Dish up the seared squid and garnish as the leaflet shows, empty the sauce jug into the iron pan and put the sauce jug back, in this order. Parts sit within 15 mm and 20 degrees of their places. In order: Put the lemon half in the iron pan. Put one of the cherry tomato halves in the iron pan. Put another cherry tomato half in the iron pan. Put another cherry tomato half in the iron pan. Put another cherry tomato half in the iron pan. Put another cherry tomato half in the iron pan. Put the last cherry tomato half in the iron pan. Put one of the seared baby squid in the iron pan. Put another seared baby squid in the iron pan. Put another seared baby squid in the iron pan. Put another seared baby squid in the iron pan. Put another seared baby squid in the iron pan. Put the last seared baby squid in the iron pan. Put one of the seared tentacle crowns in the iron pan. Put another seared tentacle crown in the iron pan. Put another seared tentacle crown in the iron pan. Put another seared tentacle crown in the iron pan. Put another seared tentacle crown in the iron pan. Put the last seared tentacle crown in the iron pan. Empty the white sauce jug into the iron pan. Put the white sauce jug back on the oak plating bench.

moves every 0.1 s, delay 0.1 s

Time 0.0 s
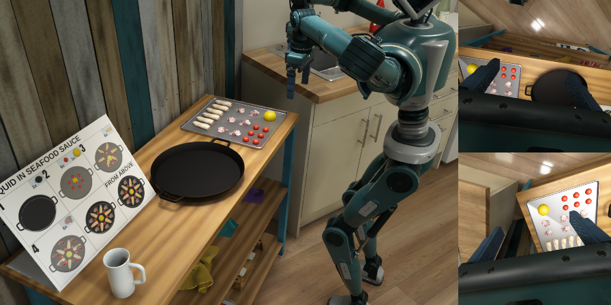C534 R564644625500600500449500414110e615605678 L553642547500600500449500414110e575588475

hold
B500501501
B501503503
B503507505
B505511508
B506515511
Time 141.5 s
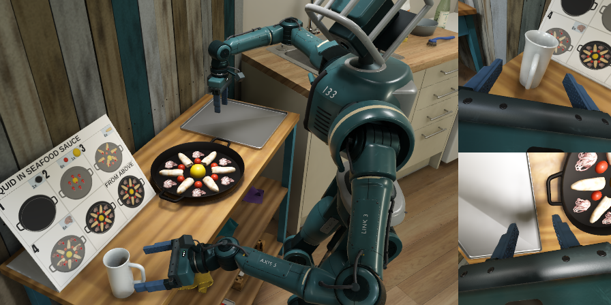C534 R492680590500600500462500407057e557621628 L445696417403526503503500600102e561666377

hold
hold
L491504503500495500491
L482509505500491500484
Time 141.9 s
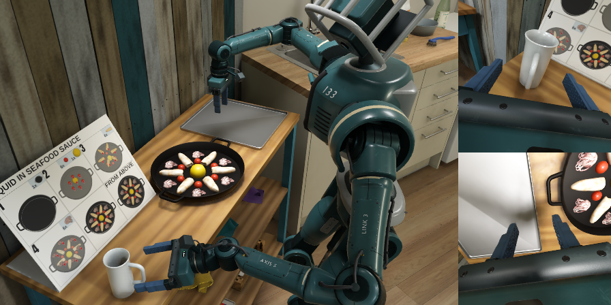C534 R492680590500600500462500407057e557621628 L444697418403526500501500600101e560668379

R500500500 L473511503501493500500
L469510499500497500500
L474507498
L482505499
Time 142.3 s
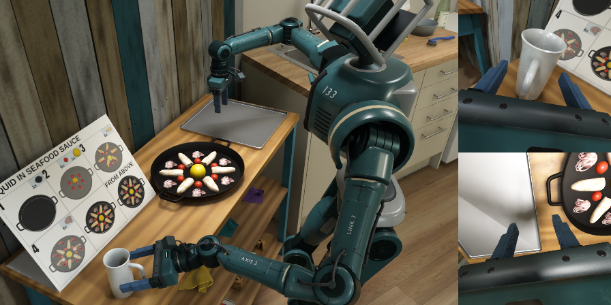C534 R492680590500600500463500407057e557621628 L432701418404526494494500600086e551674387

L491502500
hold
hold
L500501499500500500460
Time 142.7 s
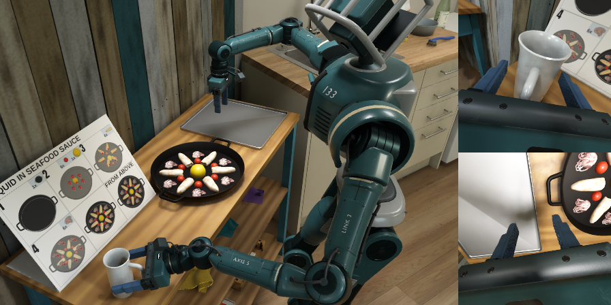C534 R492680590500600500463500407057e557621628 L430702418404526494494500600086e549674389

L500501500500500500460
L500500500500500500460
L500500500500500500460
L500500500500500500460
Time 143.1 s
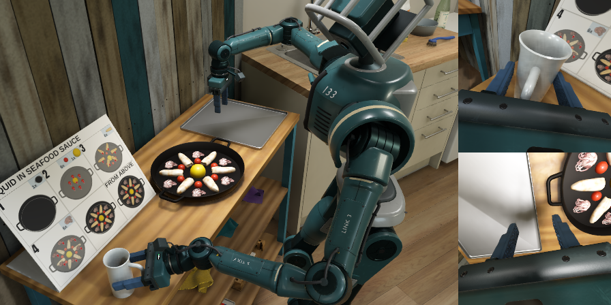C534 R492680590500600500462500407057e557621628 L430702418403526494494500600056e549675389

L500500500500500500460
L500500500501500500490
L500500500501500500490
L500500500500500500490
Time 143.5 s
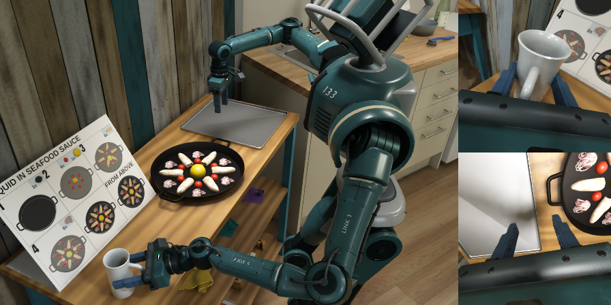C534 R492680590500600500462500407057e557621628 L430702418403526494494500600056e549675389

hold
hold
hold
hold
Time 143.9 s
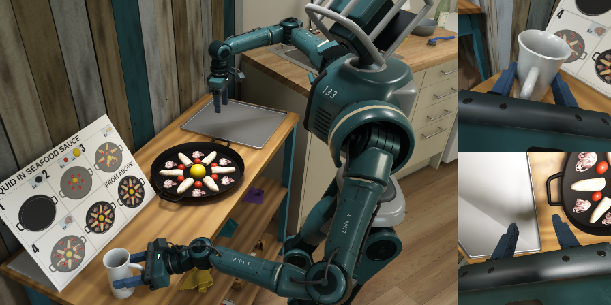C534 R492680590500600500462500407057e557621628 L430702418403526494494500600056e549675389

L500490500
L501479502
L504470509
L508468519500502500500
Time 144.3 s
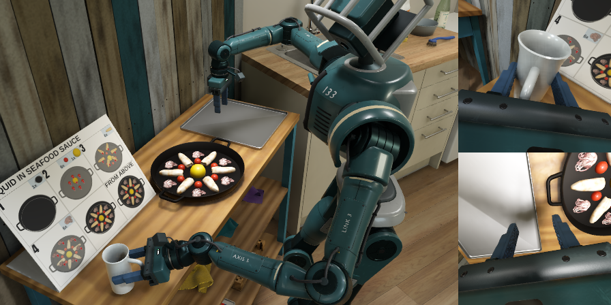C534 R492680590500600500462500407057e557621628 L430695420404526494494500600056e548671386

L513474532500505500500
L517482542500507500500
L521490548500511501500
L523495551500515501500
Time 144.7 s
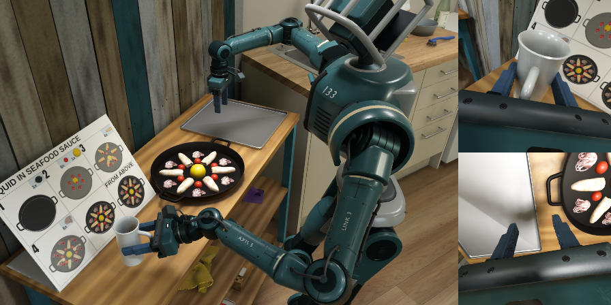C534 R492680590500600500462500407057e557621628 L437686437404526505505500600056e548670385

L523499550500517500500
L524499550500519500500
L523499547500520500500
L523500544500521500500
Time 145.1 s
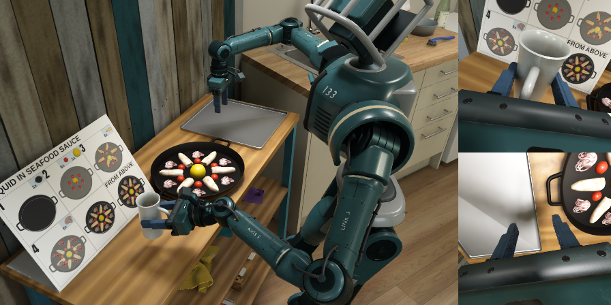C534 R492680590500600500463500407057e557621628 L447686458408526530531500595056e547669385

L521499542500521501500
L521499539500520501500
L520499538500520500500
L521499538500521499500
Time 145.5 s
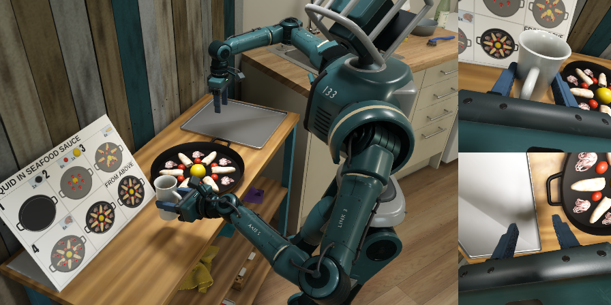C534 R492680590500600500463500407057e557621628 L456686476422526557559500581056e544665384

L520499538501520498500
L521498538503520497500
L522497538504519495500
L523497538504518493500
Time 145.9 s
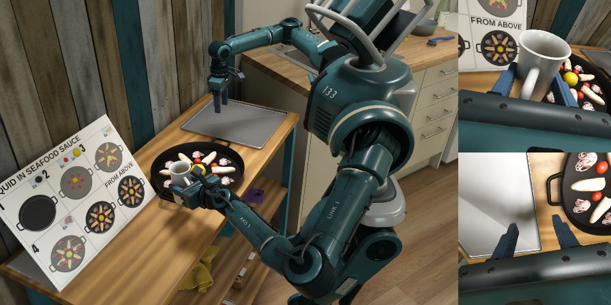C534 R492680590500600500462500407057e557621628 L466686492443526578580494560056e534658385

L523497539504518490500
L524496539503518489500
L524496539502516488500
L525496541502514487500
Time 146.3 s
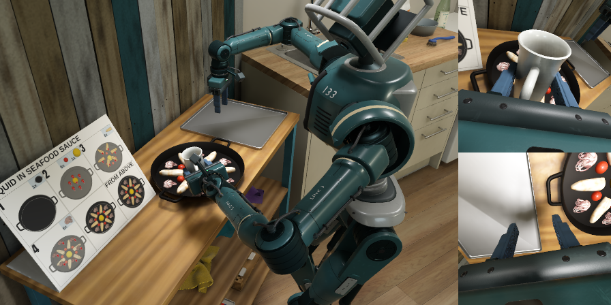C534 R492680590500600500462500407057e557621628 L476684509470529591590478537056e520645393

L526497543502512485500
L526499545502510484500
L524501543502507484500
L521503540501504485500
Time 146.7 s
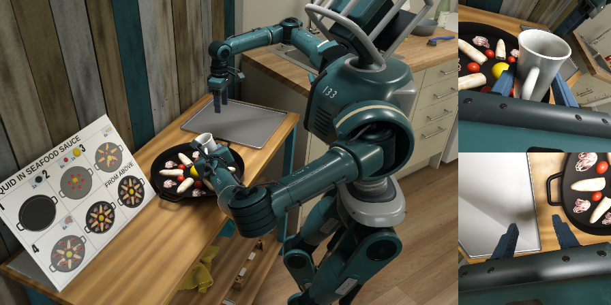C534 R492680590500600500462500407057e557621628 L486684528490531595587456523056e508638409

L517503533501502488500
L514503525501500490500
L508502514
L502500505500500498500
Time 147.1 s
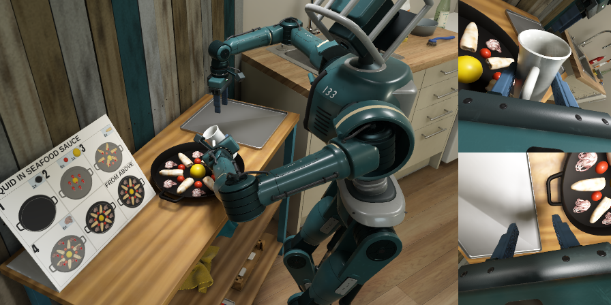C534 R492680590500600500463500407057e557621628 L492686539496531595580444522056e505641418

L500499500
hold
hold
hold
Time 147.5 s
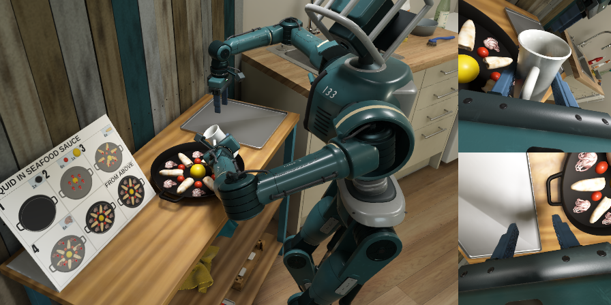C534 R492680590500600500463500407057e557621628 L492686539496531595580443521056e505641418

hold
hold
L501501500501500494500
L502502500501500488500
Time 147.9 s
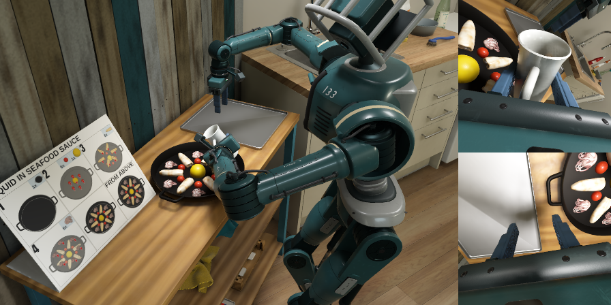C534 R492680590500600500462500407057e557621628 L492686539497531595578441521056e505640419

L502502500500500487500e495486509
L502501501500500489500
L501501501501500491500
L501502500500500492500
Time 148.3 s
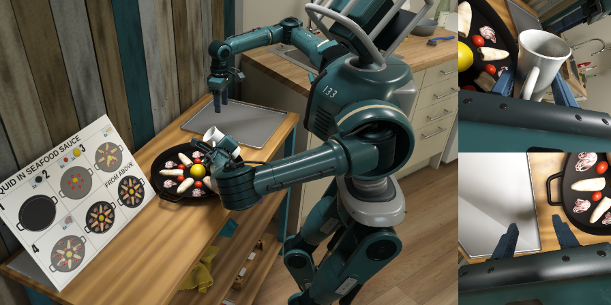C534 R492680590500600500462500407057e557621628 L493687540502530595566428521056e503636421

L501501500500500493500
L501501500500500494500
L501502500501500494500
R500500500 L500501500501500494500
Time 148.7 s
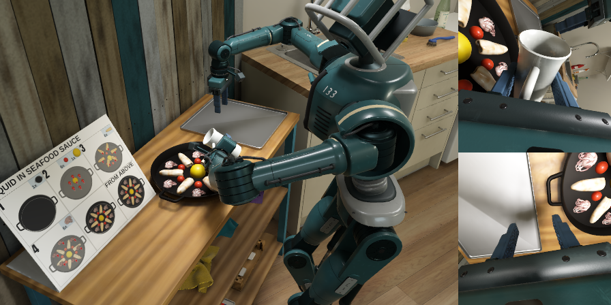C534 R492680590500600500462500407057e557621628 L493688540505529596559422520056e503634423

L500501500500500494500
L501501500500500494500
L501502500500500494500
L501501500501500494500
